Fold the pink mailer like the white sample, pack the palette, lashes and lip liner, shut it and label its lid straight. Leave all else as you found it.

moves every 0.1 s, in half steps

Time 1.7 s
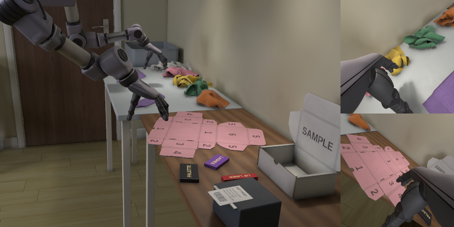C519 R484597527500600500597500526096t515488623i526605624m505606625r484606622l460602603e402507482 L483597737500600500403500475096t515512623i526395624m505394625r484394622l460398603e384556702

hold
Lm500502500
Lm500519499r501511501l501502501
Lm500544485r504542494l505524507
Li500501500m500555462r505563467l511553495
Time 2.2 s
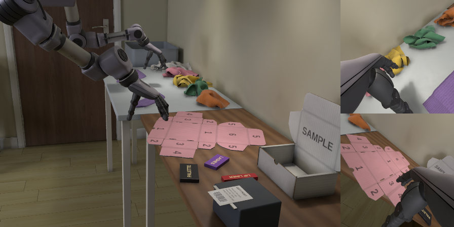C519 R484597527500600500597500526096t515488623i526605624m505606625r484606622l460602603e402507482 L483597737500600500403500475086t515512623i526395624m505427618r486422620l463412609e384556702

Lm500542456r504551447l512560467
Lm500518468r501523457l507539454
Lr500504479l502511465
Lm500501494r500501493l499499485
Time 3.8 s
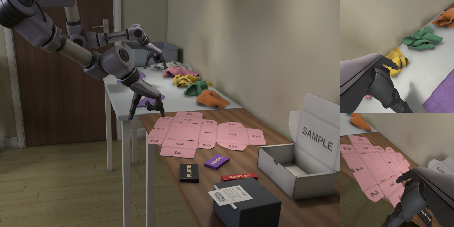C519 R486596530500600500596500529067t515489623i525599626m505544575r489540567l473537560e401509483 L485596736500600500402500479067t515511623i525401626m505456575r489460566l473462559e385556702

R549480570502474498500t500510501i499488500 L540478462498528498500t500490501i499513500
R554476582502470498500t500511501i499489496 L547474455498532498500t500489500i499511495
R559474587502466498500t500510498i499490491 L550474449498536496500t500490498i499510491
R559474587502466498500t500511493i499490487 L550474449498538496500t500489493i499510487
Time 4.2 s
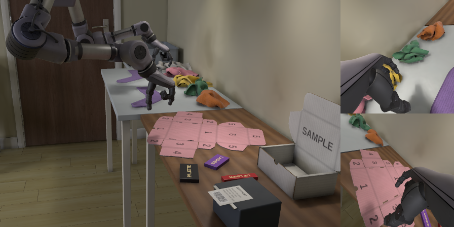C519 R496592545501600502589498546048t515501624i524585622m505544575r489540566l473537560e402532497 L493591727502600499400502500048t515499624i524415621m505456575r489460566l473462559e394557699

R557474587502466498500t500511488i499491488 L548474451496536498500t500489489i499509489
R559474587502466498500t500510486i500496493 L548474451496536498500t500490486i500504493
R559474587504466498500t500510490i500496497 L548474451498536496500t500490490i500504497
R559474587504466496500t500504495i500497499 L548472449498536496500t500496495i500503499
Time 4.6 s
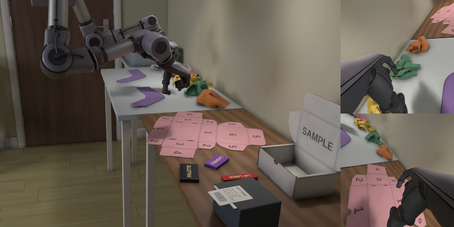C519 R508586564502600504575496567030t515515610i524577610m505544575r489540566l473537560e414551519 L504586717504600497404505527030t515485610i524424610m505456575r489460566l473462559e407555695

R559472585502468496500t500504499 L546474449496536498500t500496499
R559472585502468498500t500502499i500496499m500500499r500500499l500500499 L545474453496534498500t500498499i500504499m500500499r500500499
R557474587502466498500t500502500i500499500l500501500 L543474452498534498500t500498500i500501500r500500499
R557472587502466498500 L544474448498536496500r500501500
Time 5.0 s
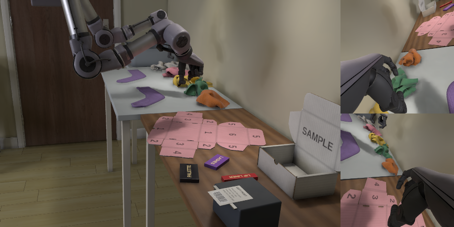C519 R522580585502600507553493585024t515519608i523573609m505544574r489540566l473538559e433558543 L515580704505600495416507554024t515481608i523428609m505456574r489460566l473462559e420552691

R557472585502466498500 L544472450498536496500r500500501
R557474585504466498500 L543472452498536498500i500499500m500500501
R557474585504468496500l500499500 L543474452498536498500
R557472585502468496500 L541474452498536498500
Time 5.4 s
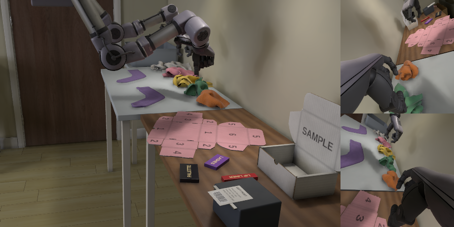C519 R533575601502599510533490594024t515519609i523573609m505544574r489540566l473538560e451554563 L523575695506600492431509572024t516481609i523427609m505456574r489460567l473462559e434545688

R557472585502468498500m500500501 L541474454496536496500
R557472585502466498500 L543474454496536496500
R549476572502470496500 L536476460498530498500
R528486539502484498500 L519486476500518500500
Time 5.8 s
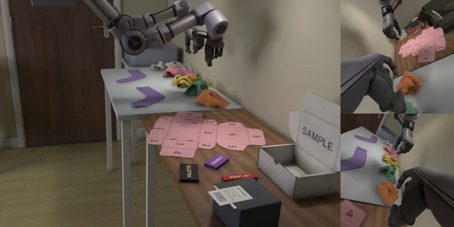C519 R545569620501599512508488599024t515519609i523573609m505544575r489540566l473537560e467541578 L532569685506599489453512588024t516481609i523426609m505456575r489460567l473462559e446535685

L505496492
R496502500
hold
B500499498
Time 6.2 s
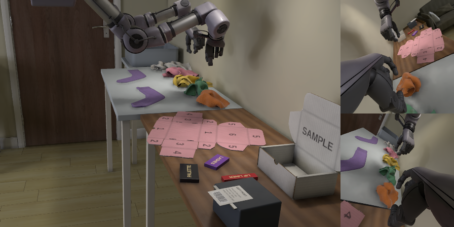C519 R545569620501599512508488599024t515519609i523573609m505544575r489540566l473537560e469540579 L532569685505599489454512588024t516481609i523426609m505456575r489460567l473462559e448534684

L500500500 B499492488
B497480472
B494468455
B491458441
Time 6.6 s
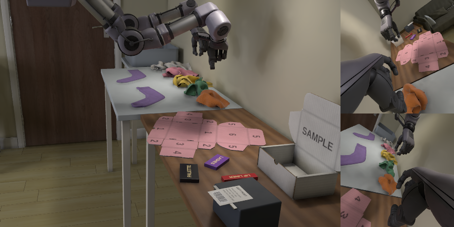C519 R546569595502599512517488598024t515519609i523573609m505544575r489540566l473537560e467540566 L539568661504599489463512592024t516481609i523426609m505456575r489460567l473463559e453534672

B490454435
R498502500 B490452433
B491455437
B492462446
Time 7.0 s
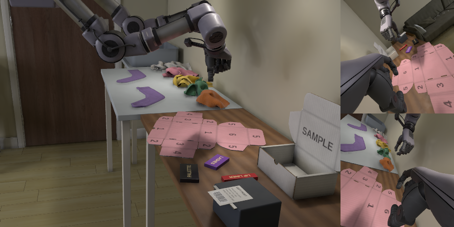C519 R540569544504599511536488593024t515519609i523573609m505544575r489540566l473537560e456540531 L546569610502599488481512597024t516481609i523426609m505456575r489460567l473463559e464534638

B495473460
B497485477
hold
hold
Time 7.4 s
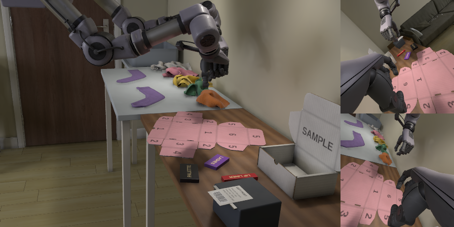C519 R536569530505599511541488590024t515519609i523573609m505544575r489540566l473537560e450540518 L546569595501599488487512598024t516481609i523426609m505456575r489460567l473463559e466534624

hold
hold
hold
hold
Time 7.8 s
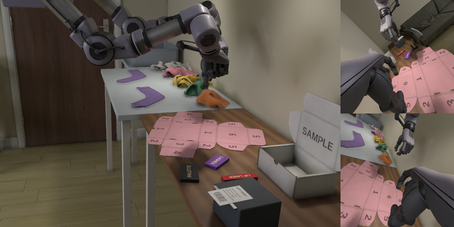C519 R536569531505599511541488590024t515519609i523573609m505544575r489540566l473537560e450540519 L546569596501599488487512598024t516481609i523426609m505456575r489460567l473463559e466534625

hold
R500502500 L500502500
R500510500e500512500 L500510500e500510500
R500524500e500526500 L500524500e500526500
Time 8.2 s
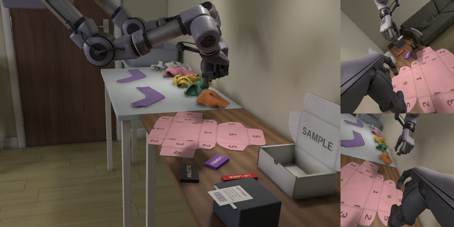C519 R536570531505599511541488590024t515519609i523573609m505544575r489540566l473537560e450540519 L546570596501599488487512598024t516481609i523426609m505456575r489460567l473463559e466535625

R498538500e500538500 L500538500e500538500
R500548500e500542500 L500546500e500542500
R500552500e498544500 L500552500e498544500
R500550500e498544500 L500550500e498544500
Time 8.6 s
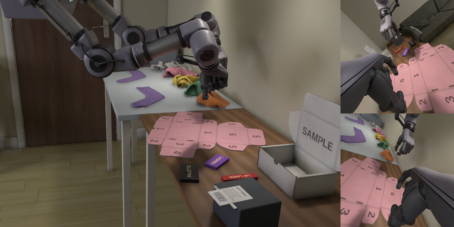C519 R536581531505599511541488590024t515519609i523573609m505544575r489540566l473537560e450549519 L546581596501599488487512598024t516481609i523426609m505456575r489460567l473463559e466543625

R500546500e500544500 L500546500e500544500
R500542500e500542500 L500542500e500542500
R500542500e500542500 L500542500e500542500
R500540500e500542500 L500538500e500542500
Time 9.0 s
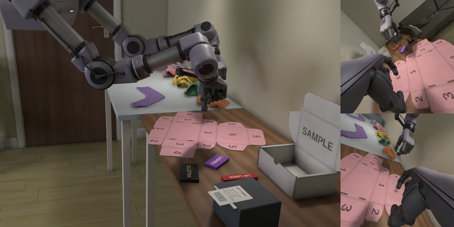C519 R536590531505599511541488590024t515519609i523573609m505544575r489540566l473537560e450558519 L546590596501599488487512598024t516481609i523426609m505456575r489460567l473463559e466552625

R500540500e500542500 L500540500e500542500
R500542500e500542500 L500544500e500542500
R500540500e500540500 L500540500e500540500
R500540500e500540500 L500538500e500540500
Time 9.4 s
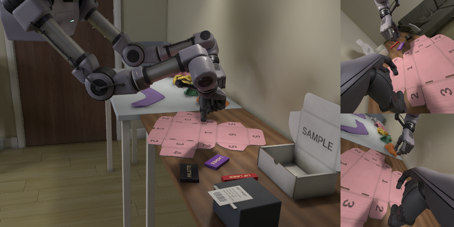C519 R536598531505599511541488590024t515519609i523573609m505544575r489540566l473537560e450567519 L546598596501599488487512598024t516481609i523426609m505456575r489460567l473463559e466561625

R500538500e500540500 L500538500e500540500
R500536500e500540500 L500538500e500540500
R500530500e502540500 L500530500e502540500
R500518500e502528500 L500518500e502528500
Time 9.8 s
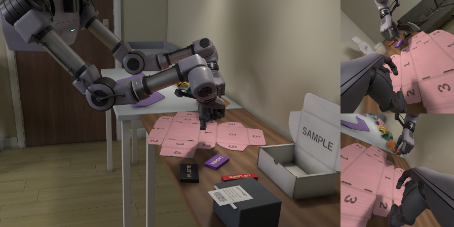C519 R536606531505599511541488590024t515519609i523573609m505544575r489540566l473537560e450576519 L546606596501599488487512598024t516481609i523426609m505456575r489460567l473463559e466570625

hold
hold
hold
hold
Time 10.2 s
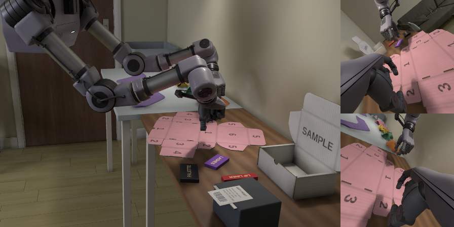C519 R536606531505599511541488590024t515519609i523573609m505544575r489540566l473537560e450577519 L546606596501599488487512598024t516481609i523426609m505456575r489460567l473463559e466571625

R502530496 L505530507
R507558493 L513558509
R505568494 L509566507
R502558498 L504556502
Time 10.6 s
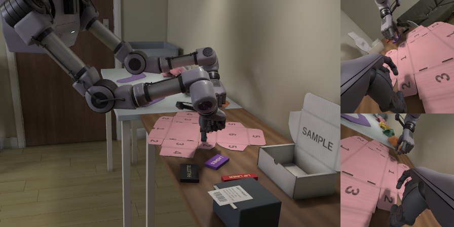C519 R537617530505599511541488590024t515519609i523573609m505544575r489540566l473537560e450577518 L547617597501599488487512598024t516481609i523426609m505456575r489460567l473463559e467570626

R500536500 L500536500
hold
hold
hold
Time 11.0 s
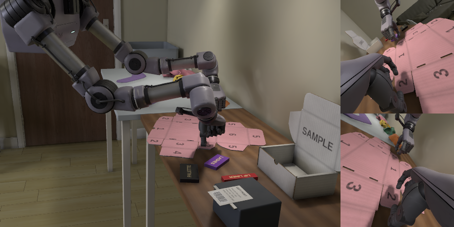C519 R537620530505599511541488590024t515519609i523573609m505544575r489540566l473537560e449578518 L547620597501599488487512598024t516481609i523426609m505456575r489460567l473463559e467570626

R500516502 L500516498
R502530502 L500530498
R502530502 L500530498
R502520502 L500520498
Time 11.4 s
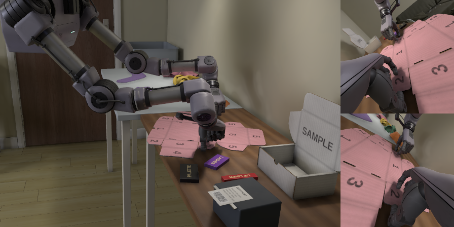C519 R537625530505599511541488590024t515519609i523573609m505544575r489540566l473537560e450577518 L547625597501599488487512598024t516481609i523426609m505456575r489460567l473463559e468569625

L500510498
R500504500
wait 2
R501502508 L499502492
R502502514 L498502486
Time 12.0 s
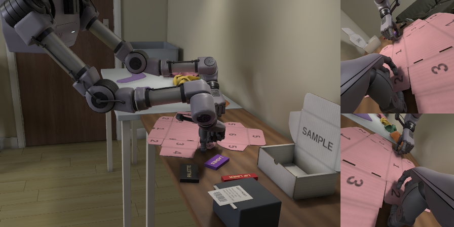C519 R538625531505599511541488590024t516519608i523573609m505544575r489540566l473537560e450577519 L548626596501599488487512598024t516481608i523426609m505456575r489460567l473463559e468569625

R501502512 L497502490
R503502508 L499502494
R520504502502494500500 L505502492498494500500
R538504500502488500500 L511502491498490500500
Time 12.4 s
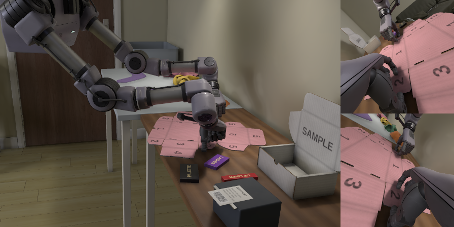C519 R539625532504599511540488591026t516517609i523573609m505544575r489540566l473537560e452575519 L548625596502599489485511598026t515483609i523426609m505456575r489460567l473463559e468569624

R532502499t500503500 L509502491498492500500t500497499
L505502492t500497499
Rt500504499 Lt501496499
R495504506
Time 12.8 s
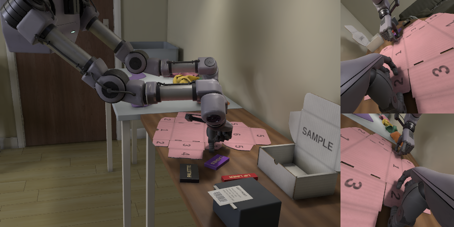C519 R543625531504599511536488592026t514517609i523573609m505544575r489540566l473537560e458569518 L549625595502599488482512598026t514483608i523426609m505456575r489460567l473463559e468569624

Rt501505499 Lt502496499
Lt502495499
Rt502506500 L498502498
R498500504 Lt502494499
R497492506t503506500 L498492496t503494499
R499484508t503506499 L497482494
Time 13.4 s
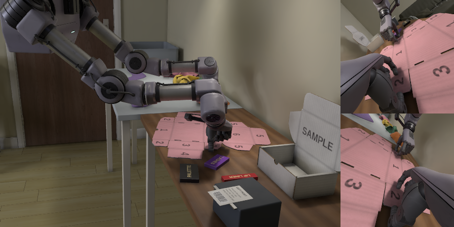C519 R543624531504599511536488592026t515517609i523573609m505544575r489540566l473537560e458569518 L549625595502599488482512598026t515483608i523426609m505456575r489460567l473462559e468569624

R501476510502500498500 L497476492t502493499
R503474512t502507498 L499474488498500500500
R500472514504500498500t502508498 L498472484494500499500
R500472518508500497500 L498472482492500499500t502492499
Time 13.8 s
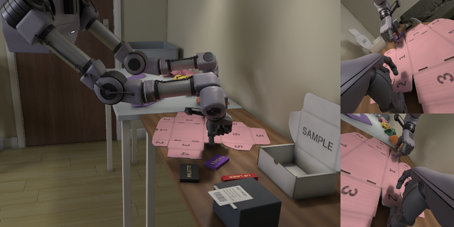C519 R543620532505599512536487592026t515517609i523573609m505544575r489540566l473537560e457570518 L549620594503599487482513597026t516483608i523426609m505456575r489460567l473463559e467570624

R502474522510500497500t502509498 L496476477490500499500
R501480526510500497500 L495480473490500499500t502491499
R501482532510498497500 L493482467488502499500t501491500
R500488536512498497500t501509500 L494488463486502499500
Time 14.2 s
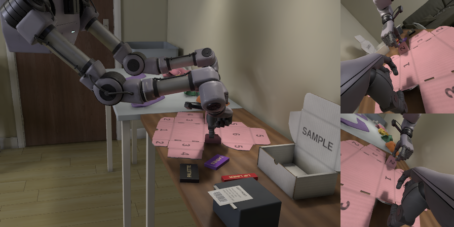C519 R544613537508598519535479591023t517520607i523573609m505544575r489540566l473537560e456571519 L549613589504598480483521596023t517480607i523426609m505456575r489460567l473462559e466571623

R500496540512498497500 L492498461486502500500t500492501
R500506540513498495500t499505501 L492508461486502500500
R500514538513496495500t498499503 L492514461486504499500t497500502
R498516536515496496500t497494504 L492516463486504499500t497504503
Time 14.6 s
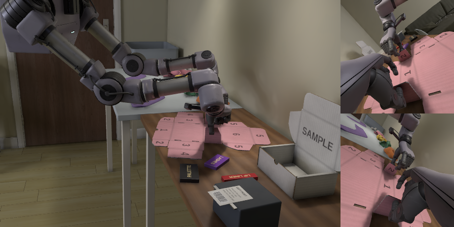C519 R544614545509596528532471590017t517526608i523573609m505544575r489540566l473537560e456572521 L548614581504596471485529594017t516474608i523426609m505456575r489460567l473463559e465571621

R502512534515496494500t498494502 L496512465486502497500t498504501
R503518530513496495500t498495501 L497518472486502497500t499505502
R500526520510498497500t499496501 L496526481488504499500t499505500
R499530510508498497500t499496500 L497530492492504499500t500504500
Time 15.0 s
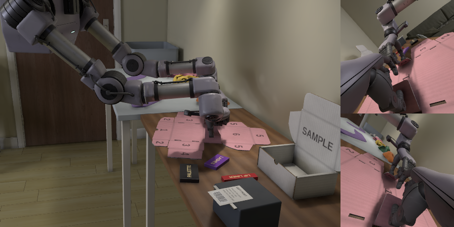C519 R545618551512592536529462588023t515521609i523573609m505544575r489540566l473537560e456571522 L547618575505593462488538592022t515479609i523426609m505456575r489460567l473462559e466571621

R500534502t500497501 L498532498494502499500t500503500
R498532500504496498500t500498500 L498532500496502500500t500503500
R498520500 L500520500
R498504498t501498500 L500504502t500503501
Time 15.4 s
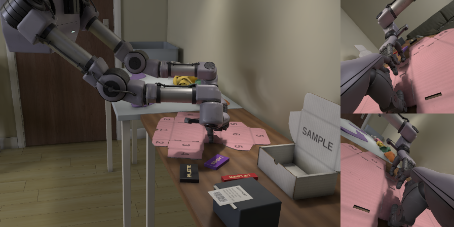C519 R545622551512591539527460587023t516520608i523573609m505544575r489540566l473537560e458568520 L547622575505592460489540591023t516480608i523426609m505456575r489460567l473462559e468568621

R495474489 L499474512498500500500
R495442475t500497501 L499442528
R495428451 L503428549
R487438436500500500500t500501500 L499438564502502500500t500499499
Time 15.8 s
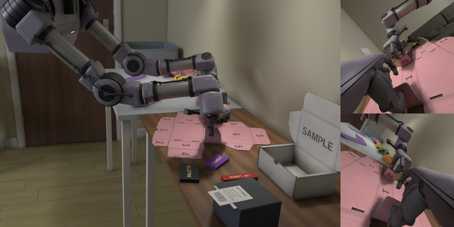C519 R544611544512591539527460587026t516518609i523573609m505544575r489540566l473537560e456571517 L547611583505591460489540591026t515482609i523426609m505456575r489460567l473462559e465572625

R456460441494496501500 L471460565508504501500
R424486460487494505500 L434486555514508501500
R402508479483492506500 L407506540516508502500t500499500
R396514491481490506500 L400514530518508502500
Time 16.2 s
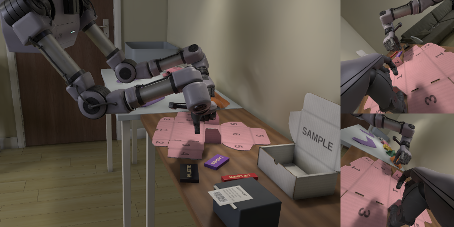C519 R527608536509595530524469592025t516519608i523573609m505544575r489540566l473537560e445581513 L533608594503595469493531595025t515481608i523426609m505456575r489460567l473463559e456581631

R400514495481490506500 L403516526520510502500
R398516495481490506500 L401516524520510502500
R398518497483490506500 L401518524518510502500
R402524498483490506500 L405524522518510504500
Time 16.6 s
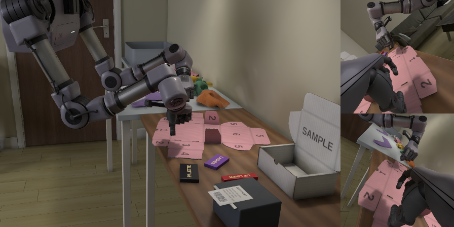C519 R506611534504598517518482597024t516519608i523573609m505544575r489540566l473537560e430591516 L512612599501598483500517598024t515481608i523426609m505456575r489460567l473463559e440591631

R428542500487494505500 L430542515514508503500
R460556502492496503500 L459554506508504503500
R484540502 L484540500504502500500
R496514502 L496514500
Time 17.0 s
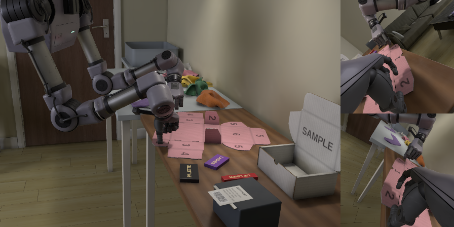C519 R497620534502599512516488598024t516519608i523573609m505544575r489540566l473537560e420595520 L504620601500599488502512599024t515481608i523426609m505456575r489460567l473463559e431595629

hold
hold
R498516502 L498516500
R498528504 L498528500
